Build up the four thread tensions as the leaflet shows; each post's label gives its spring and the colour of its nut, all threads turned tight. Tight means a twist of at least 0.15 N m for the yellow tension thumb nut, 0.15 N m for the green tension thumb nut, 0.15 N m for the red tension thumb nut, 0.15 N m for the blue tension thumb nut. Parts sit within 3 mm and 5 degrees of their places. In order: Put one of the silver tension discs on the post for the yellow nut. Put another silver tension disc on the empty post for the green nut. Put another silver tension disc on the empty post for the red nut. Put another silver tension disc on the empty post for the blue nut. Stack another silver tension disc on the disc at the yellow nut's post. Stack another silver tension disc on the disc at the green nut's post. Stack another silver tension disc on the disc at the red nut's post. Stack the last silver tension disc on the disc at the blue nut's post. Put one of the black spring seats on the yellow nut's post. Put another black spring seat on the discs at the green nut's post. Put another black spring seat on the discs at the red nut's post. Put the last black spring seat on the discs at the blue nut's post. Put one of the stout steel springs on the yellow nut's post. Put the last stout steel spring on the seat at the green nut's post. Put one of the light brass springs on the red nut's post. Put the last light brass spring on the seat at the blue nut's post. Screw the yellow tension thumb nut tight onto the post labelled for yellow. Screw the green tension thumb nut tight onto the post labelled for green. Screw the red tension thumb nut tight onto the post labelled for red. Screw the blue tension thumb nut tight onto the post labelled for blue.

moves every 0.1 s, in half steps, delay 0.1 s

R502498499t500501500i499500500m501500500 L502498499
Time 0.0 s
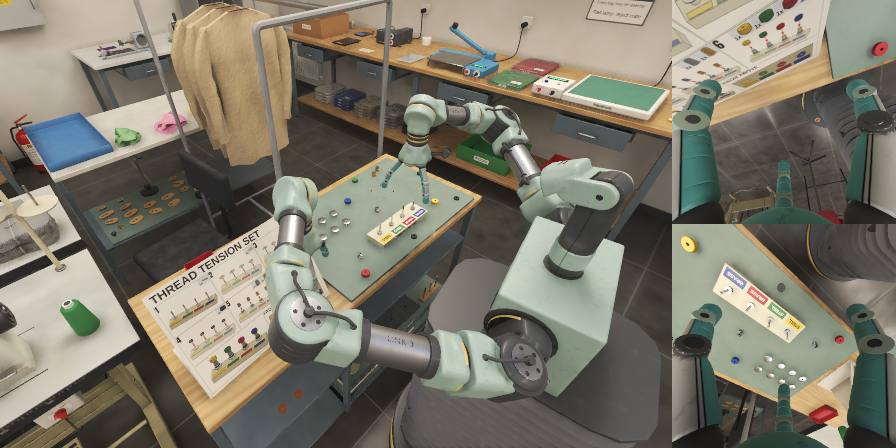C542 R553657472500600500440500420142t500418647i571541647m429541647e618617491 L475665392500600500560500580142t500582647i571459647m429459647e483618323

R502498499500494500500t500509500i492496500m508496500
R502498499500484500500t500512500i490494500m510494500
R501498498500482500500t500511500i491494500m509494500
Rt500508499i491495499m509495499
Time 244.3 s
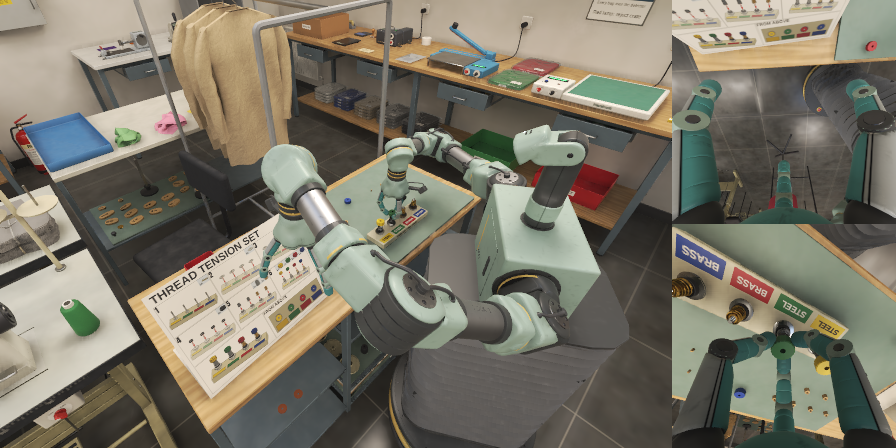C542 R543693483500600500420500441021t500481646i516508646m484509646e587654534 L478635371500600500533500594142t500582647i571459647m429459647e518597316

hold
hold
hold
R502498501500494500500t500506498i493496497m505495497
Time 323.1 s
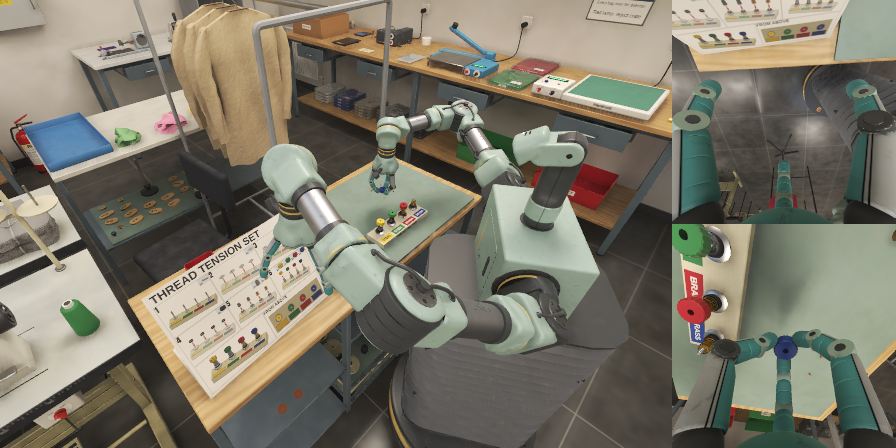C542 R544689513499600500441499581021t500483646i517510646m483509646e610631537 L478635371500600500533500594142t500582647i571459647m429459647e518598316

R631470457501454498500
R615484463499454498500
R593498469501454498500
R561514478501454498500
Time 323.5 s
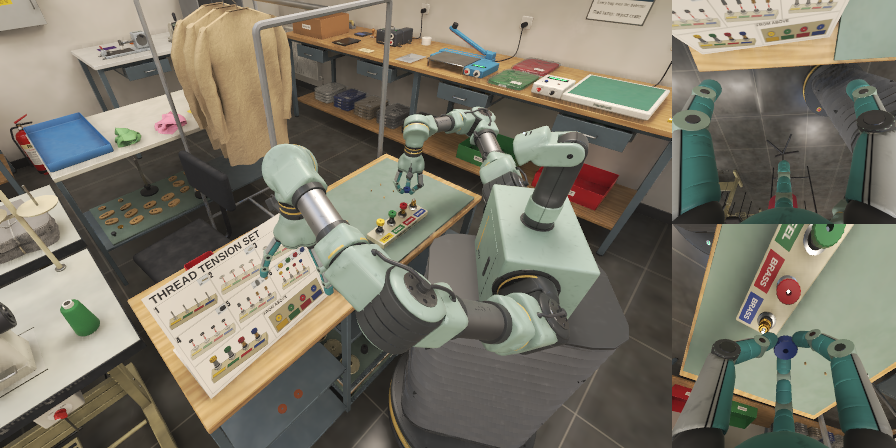C542 R563686507499600500423499563021t500483646i517510646m483509646e625639538 L478635371500600500533500594142t500582647i571459647m429459647e518598316

R533522487501458498500i486491492m515494493
R514520494501470498500
R505512497
hold
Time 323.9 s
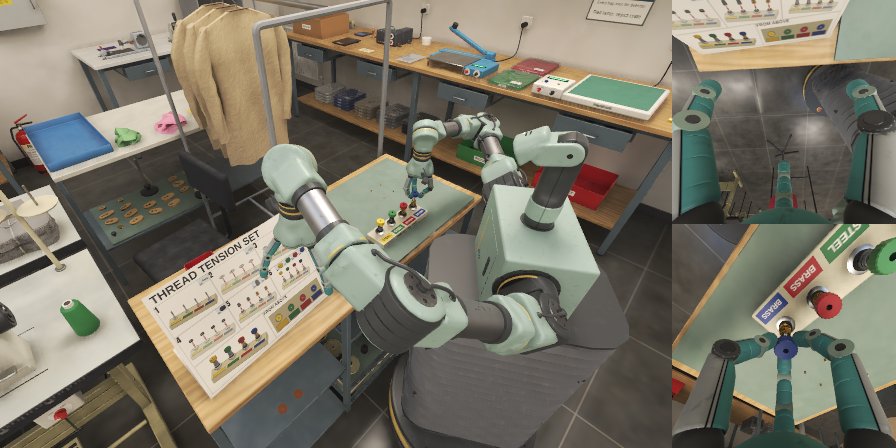C542 R567689505500600500412500548021t500483646i517510646m484510646e628643538 L478635371500600500533500594142t500582647i571459647m429459647e518598317

R502498499500498500500
hold
hold
R501498498
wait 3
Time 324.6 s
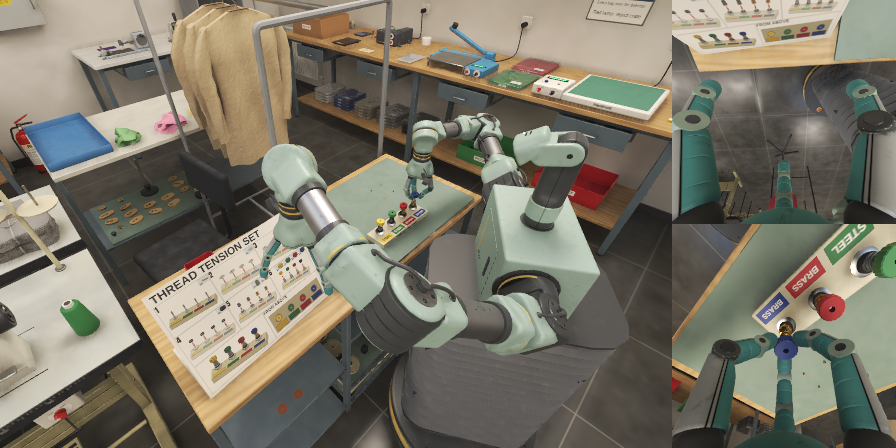C542 R567690506500600500412500547021t500483646i517510646m484510646e628643538 L478635371500600500533500594142t500582647i571459647m429459647e518598317

R501500498
R501504498t500511495i485491492m513493494
R501506498
hold
R502504499
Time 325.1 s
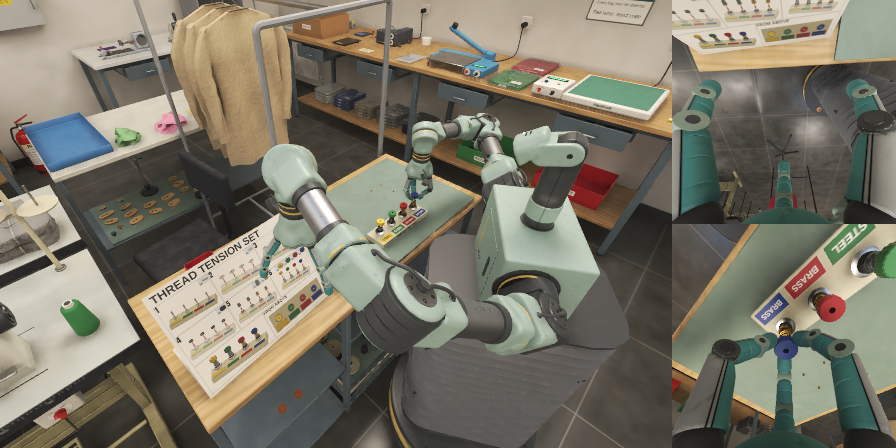C542 R567691506500600500412500547021t500483646i517510646m484510646e628643538 L478635371500600500533500594142t500582647i571459647m429459647e518598317

R502504499
R502504499
R501504498
R501502498
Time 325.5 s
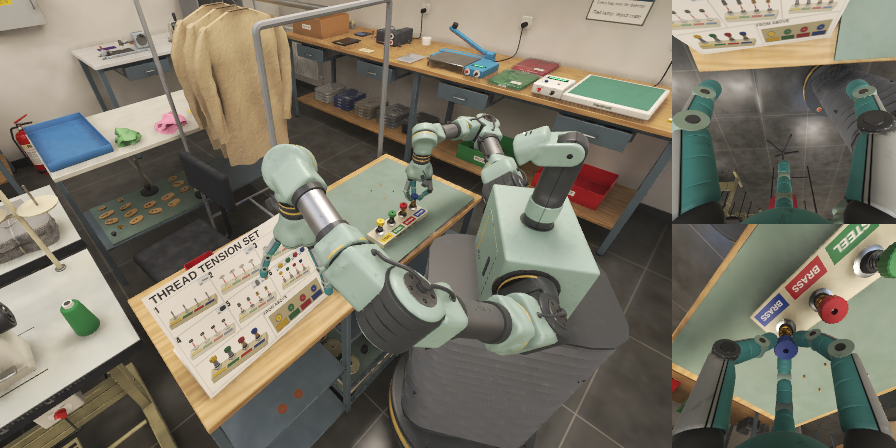C542 R567692506500600500412500547021t500483646i517510646m484510646e628643538 L478635371500600500533500594142t500582647i571459647m429459647e518598317

R501502498
hold
hold
R502498499499544502500t500510495i486493493m513493494
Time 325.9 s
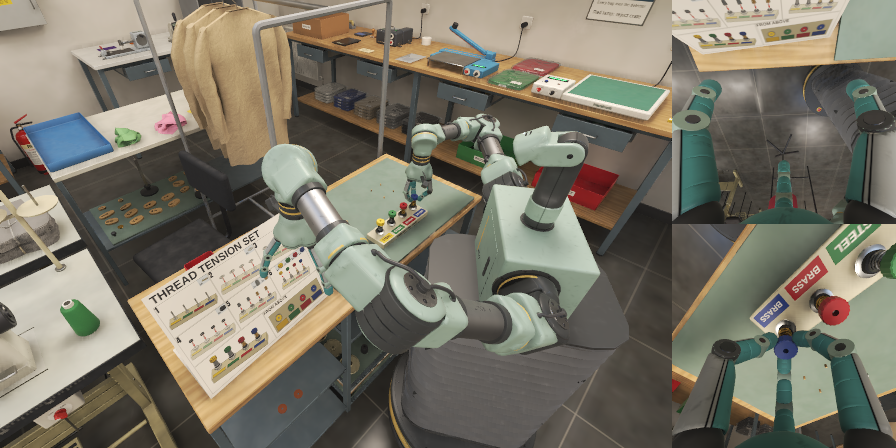C542 R567693506500600500412500547021t500483646i517510646m484510646e628643538 L478635371500600500533500594142t500582647i571459647m429459647e518598317

R501498498499590502500t500509496i487493494m511494495
R501498498500628500500t500508496i488494494m510495495
R501498498500640500500i488495495m509495496
R500498500500644500500t500507496i489495495
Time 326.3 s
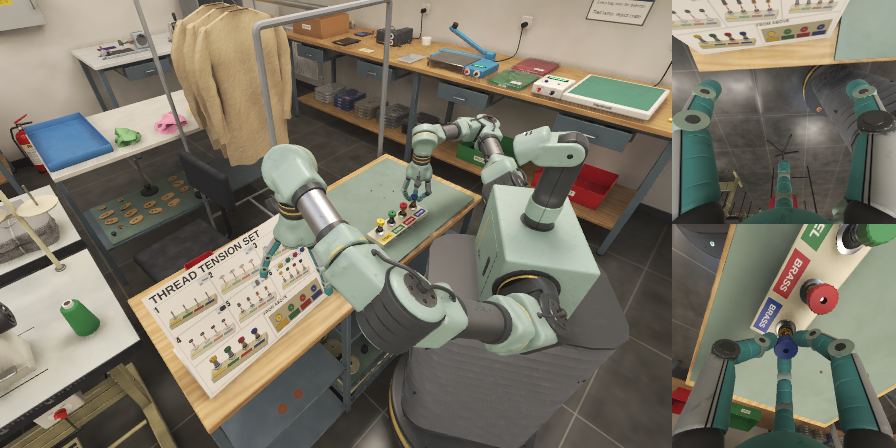C542 R567693505500600500442500582021t500483646i518509646m484510646e628644538 L478635371500600500533500594142t500582647i571459647m429459647e518598317

R500498500500644500500
R502498501500646500500t501509496i488495494
R502498501500646500500t501511496i486494494m511494495
R502498501499646502500t501511495i486494493
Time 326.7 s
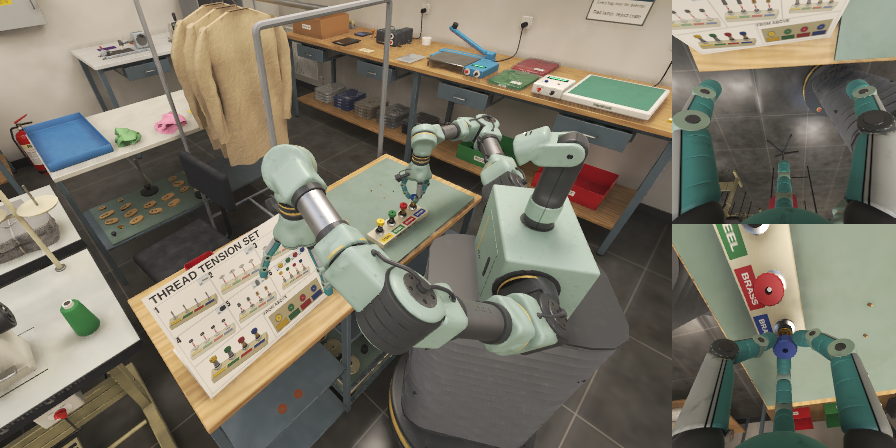C542 R566693505500600500519500598021t500482646i518509646m484509646e628644538 L478635371500600500533500594142t500582647i571459647m429459647e518598317

R502498501499646502500
R502498501500646500500e501494498
R502498501500646500500
R502498501500646500500
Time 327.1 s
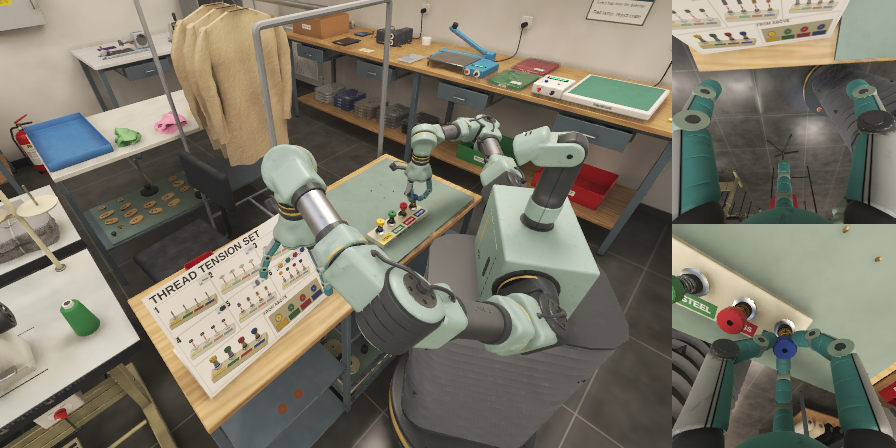C542 R566693505500600500584500554021t500482646i517509646m484508646e628644538 L478635371500600500533500594142t500582647i571459647m429459647e518597316

R504498499500644500500
R504498499500644500500t501511495i487494494m513495494
R504498499500646500500t501511495
R504498499500646500500t501511495
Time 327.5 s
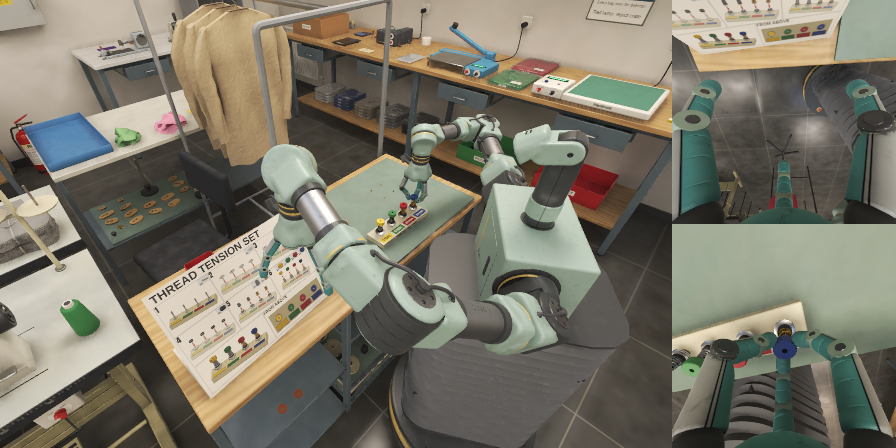C542 R566693506499600500597501476021t500482646i517509646m483509646e628644538 L478635371500600500533500594142t500582647i571459647m429459647e518597316

R504498499500646500500t501511495
R505498497500646500500
R505498497498646499500
R505498497498646499500
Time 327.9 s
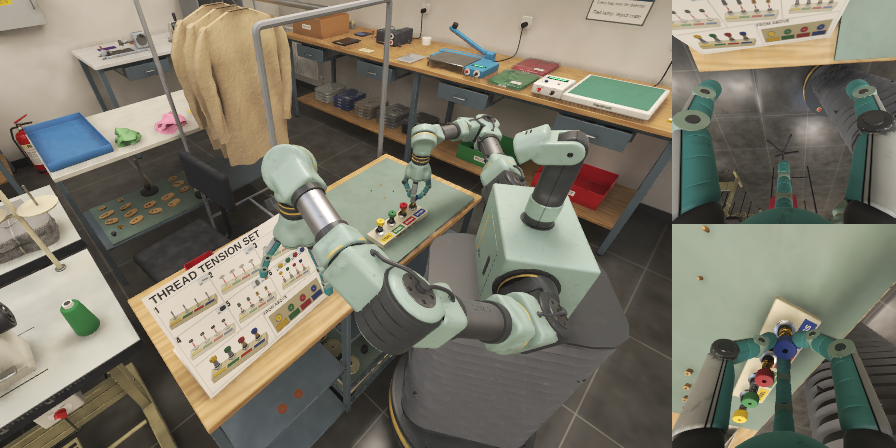C542 R566693506499600500549501413021t500482646i517509646m484509646e628644538 L478635371500600500533500594142t500582647i571459647m429459647e518597316

R505498497498644499500
R503498497499644498500
R503498497501644498500
R503498497500646500500
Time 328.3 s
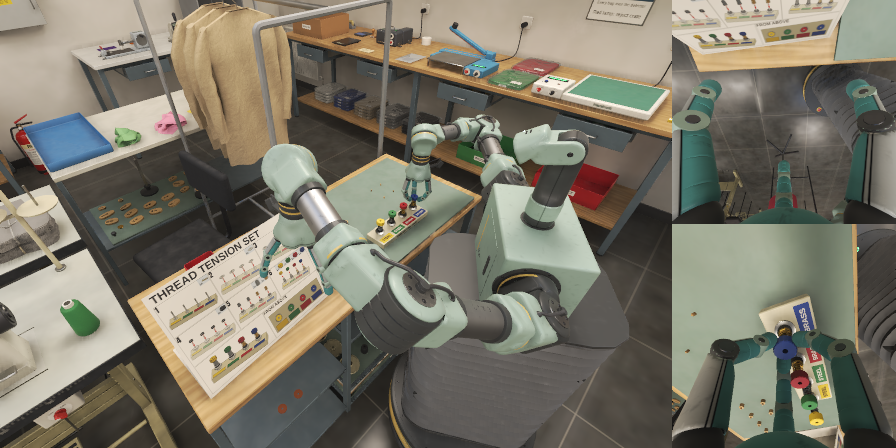C542 R566693506500600500471500404021t500483646i517509646m484509646e628644538 L478635371500600500533500594142t500582647i571459647m429459647e518597316

R503498497500646500500
R501498496499646502500
R501498496500638500500
R501498496500600500500
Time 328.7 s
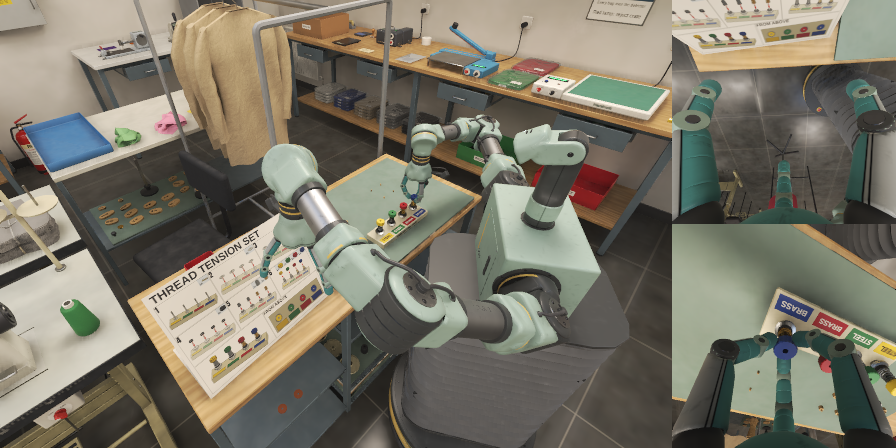C542 R567693506500600500411500455021t500483646i517509646m484509646e628644538 L478635371500600500533500594142t500582647i571459647m429459647e518597316

R501498496500556500500
hold
hold
hold
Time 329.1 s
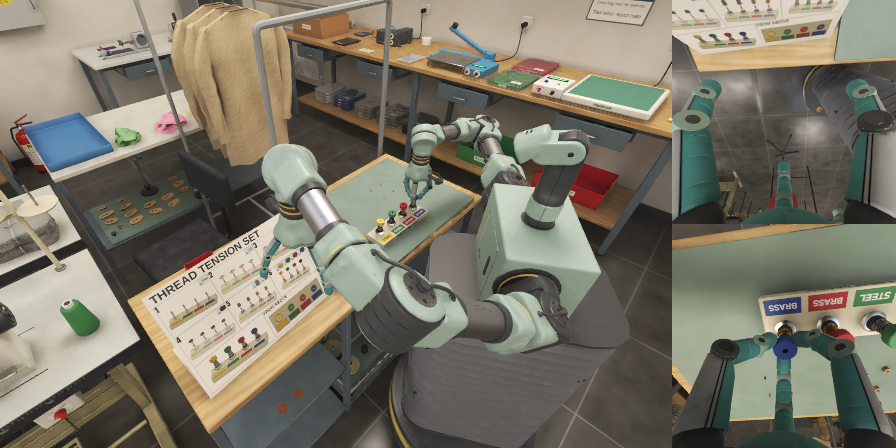C542 R567693506500600500401500488021t500483646i517509646m484509646e628644538 L478635371500600500533500594142t500582647i571459647m429459647e518597316

hold
R501498498500496500500t500505498i493496497m507497497
R501498498500484500500t500501500i499500500m501500500
R501498498500446500500t500498500i501501500m499501500
R501498498500404500500t500497500i502501500m498502500
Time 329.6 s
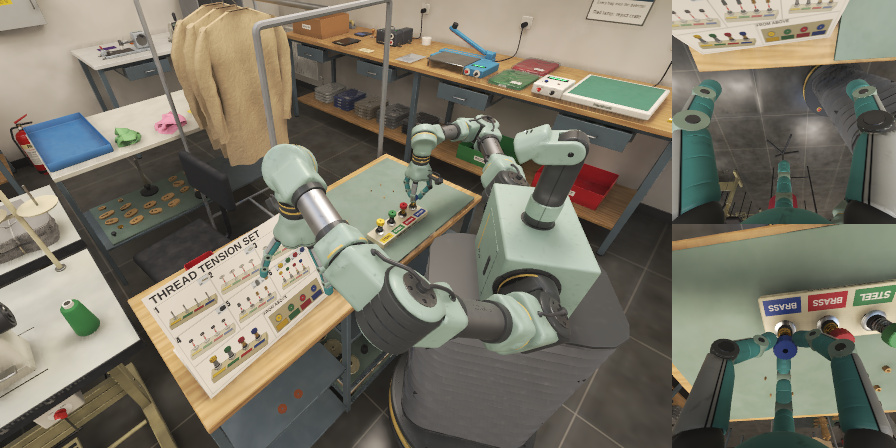C542 R567693506500600500401500484023t500482646i518510646m483509647e628644538 L478635371500600500533500594142t500582647i571459647m429459647e518597316

R501498498500372500500t500496500i503501500m497503500
R501496498500358500500t500495500i505502500m496503500
R501496496500356500500t500496500
R501498496500354500500t500497500i502501500
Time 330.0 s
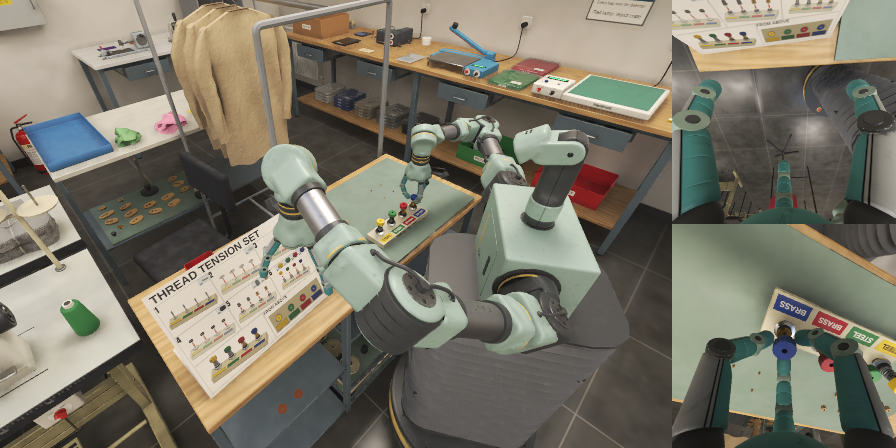C542 R566693506500600500433500425032t500477646i521512647m479512647e628644538 L478635371500600500533500594142t500582647i571459647m429459647e518597316

R501498496500352500500
R501496498502352501500
R502496499502352501500t500499500
R502496499502354501500
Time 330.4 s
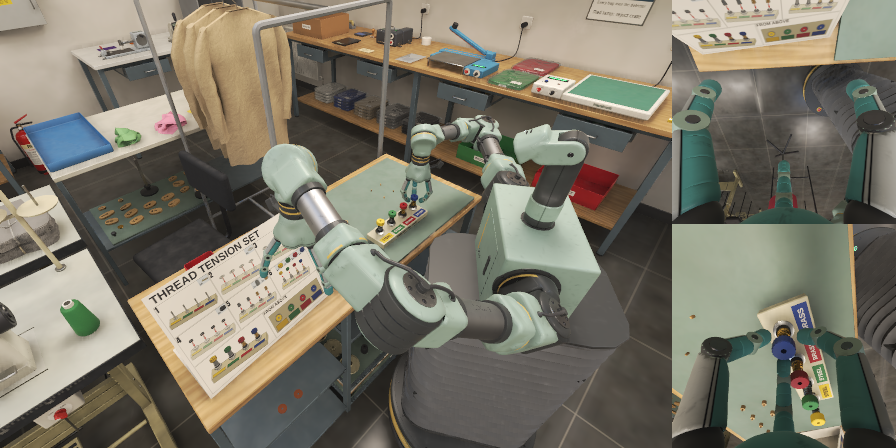C542 R566693506500600500509500400035t500475646i523513647m477513647e628645538 L478635371500600500533500594142t500582647i571459647m429459647e518597316

R502498499500354500500
R501498498500352500500
R501498498500352500500
R501496498500352500500
